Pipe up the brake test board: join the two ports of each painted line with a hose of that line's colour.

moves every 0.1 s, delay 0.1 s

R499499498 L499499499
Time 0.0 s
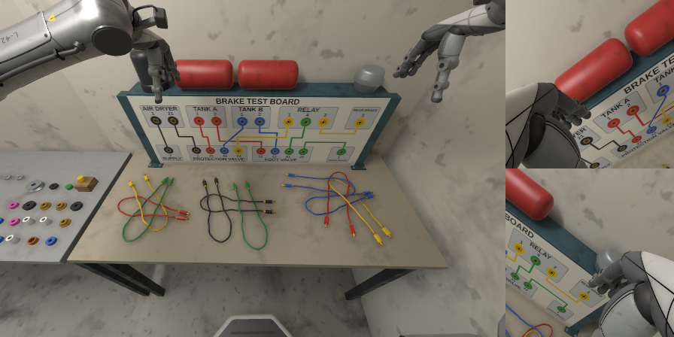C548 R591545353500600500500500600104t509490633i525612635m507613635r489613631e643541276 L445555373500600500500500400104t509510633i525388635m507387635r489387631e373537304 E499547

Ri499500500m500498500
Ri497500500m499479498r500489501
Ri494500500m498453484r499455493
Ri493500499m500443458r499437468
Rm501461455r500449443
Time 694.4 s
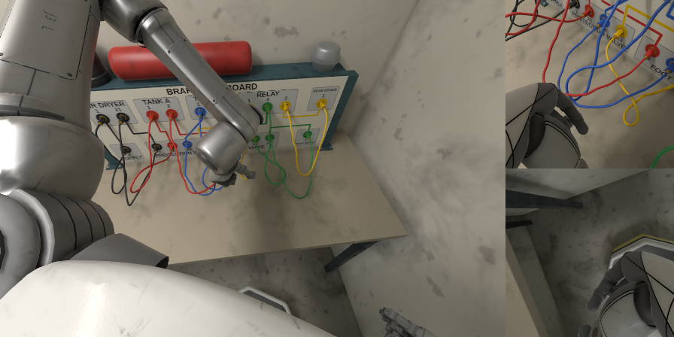C552 R579647250437524574525596490009t517533622i518569624m507547580r489544571e599589132 L489618334562577517578444471031t514482623i517417624m507453580r489457572e427507345 E522552

L471500502491499482500
L471503499492499482500e416518461
L471505497492499482500e419525454
L472507494492499482500e427526450
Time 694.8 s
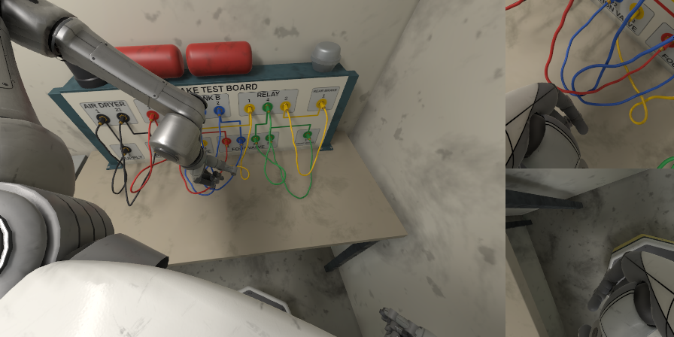C552 R579647251437524574525596490009t517533622i518569624m507547580r489544571e600589132 L479618334579561509561423481031t514482623i517417624m507453580r489457572e392513331 E522552

L473508492493499481500e439524448
L475509490494499482500e452520452
L477510489494499483500e464516459
L483508491496500487500e477511471
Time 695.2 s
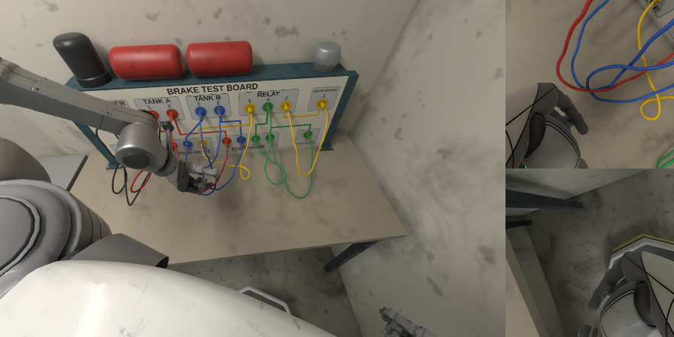C552 R579647251437524574525596490009t517533622i518569624m507547580r489544571e600589133 L469621331592540505540409490031t514482623i517417624m507453580r489457572e371522312 E522552

L490505494498500492500
L496503496499500495500
L497503496499499496500
L498502495499500495500
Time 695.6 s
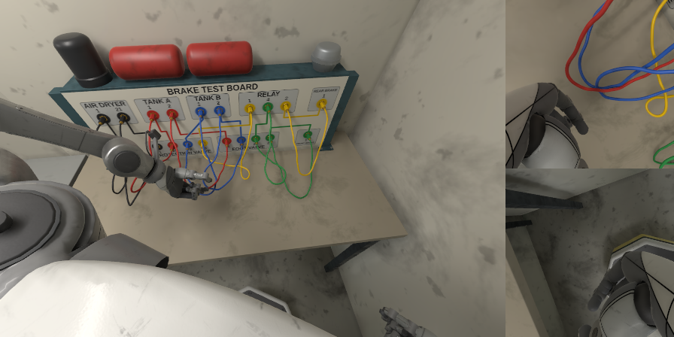C552 R579647251437524574525596490009t517533622i518569624m507547580r489544571e600589132 L466622329595532505532405493031t514482623i517417624m507453580r489457572e367524307 E522552

L498501494499500495500
L495503496499500496500
L496503497499500496500
L498501497500500496500
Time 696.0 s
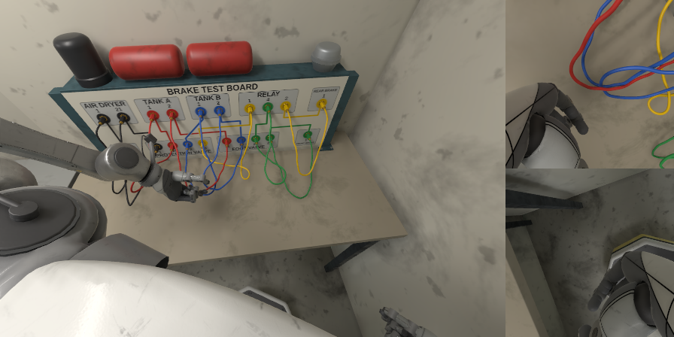C552 R579647251437524574525596490009t517533622i518569624m507547580r489544571e600589133 L465623328596527504527404494031t514482623i517417624m507453580r489457572e365526304 E522552

L498501497500499496500
L495503496500499497500
L495505495499500497500
L497504494499500496500
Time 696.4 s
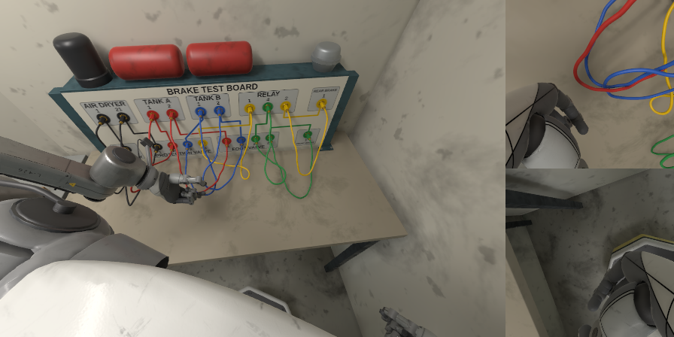C552 R579647251437524574525596490009t517533622i518569624m507547580r489544571e600589133 L463624327597523504523403495031t514482623i517417624m507453580r489457572e362529299 E522552

L497503494499499496500
L496503494500499496500
L497504495500499496500
L497504496499499496500
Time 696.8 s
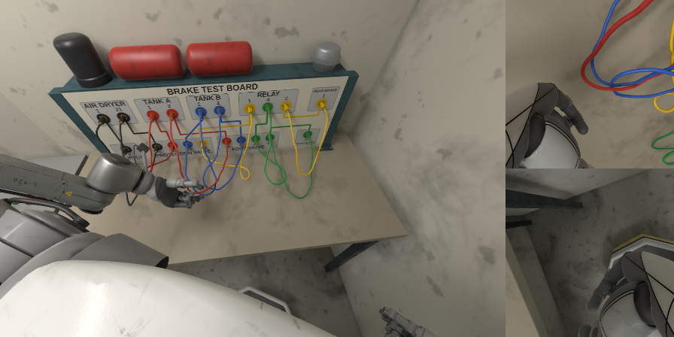C552 R579647251437524574525596490009t517533622i518569624m507547580r489544571e600589133 L461626325599516504517401497031t514482623i517417624m507453580r489457572e358534293 E522552

L497503496499499496500
L496503495499500496500e495508490
L496503495499500496500e495506491
L496505493499499495500e494513487
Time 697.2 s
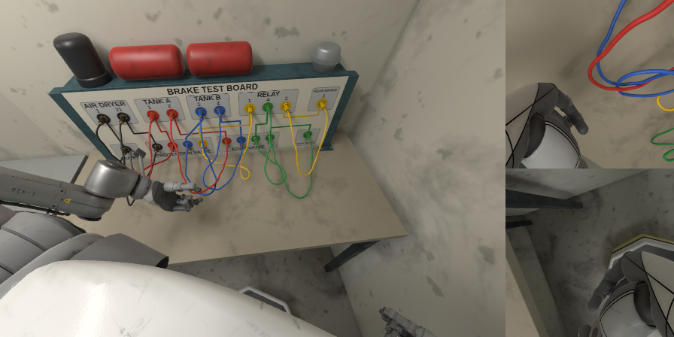C552 R579647251437524574525596490009t517533622i518569624m507547580r489544571e600589133 L460627323599511504511401498031t514482623i517417624m507453580r489457572e356538289 E522552

L492513485498499490500
L487521475498499487500
L486527464
L490529458500500497500
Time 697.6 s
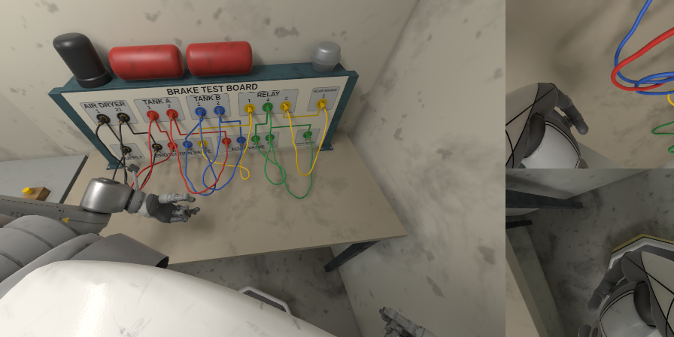C552 R579647251437524574525596490009t517533622i518569624m507547580r489544571e600589133 L455635314600498506497400501031t514482623i517417624m507453580r489457572e352550276 E522552

L496524464
L500517475
L502509488
hold
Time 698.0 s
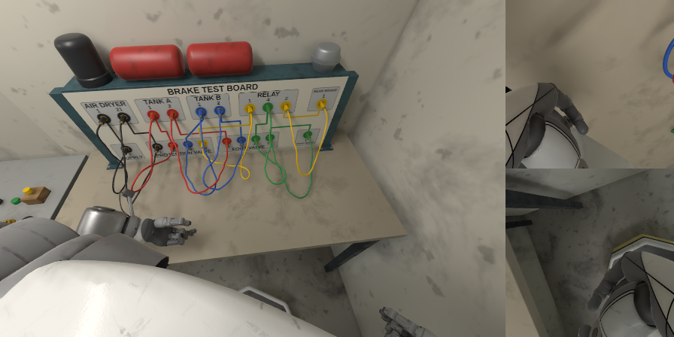C552 R579647251437524574525596490009t517533622i518569624m507547580r489544571e600589133 L454642304600497506497400501031t514482623i517417624m507453580r489457572e350557268 E522552

hold
hold
L500499500
hold
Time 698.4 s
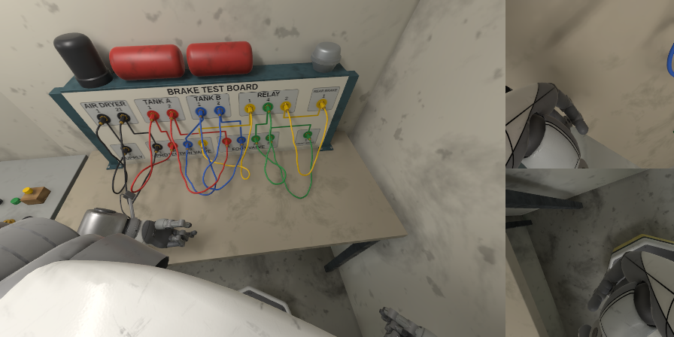C552 R579647251437524574525596490009t517533622i518569624m507547580r489544571e600589133 L454642303600497505497400501031t514482623i517417624m507453580r489457572e350557268 E522552

hold
hold
hold
hold
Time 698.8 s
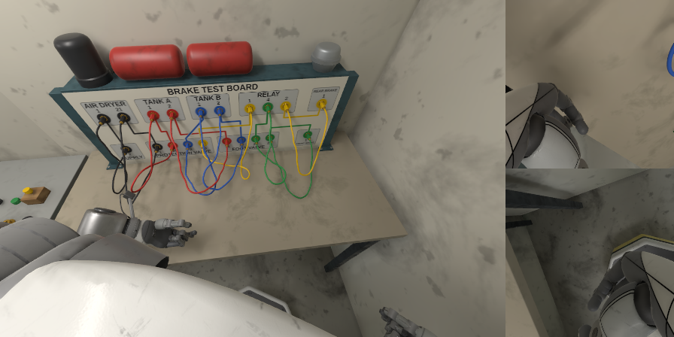C552 R579647251437524574525596490009t517533622i518569624m507547580r489544571e600589133 L454642303600497505497400501031t514482623i517417624m507453580r489457572e350557268 E522552

hold
hold
hold
hold
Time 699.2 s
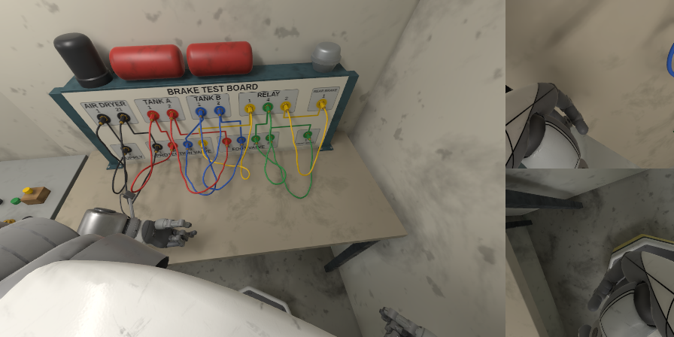C552 R579647251437524574525596490009t517533622i518569624m507547580r489544571e600589133 L454642303600497505497400501031t514482623i517417624m507453580r489457572e350557268 E522552

done
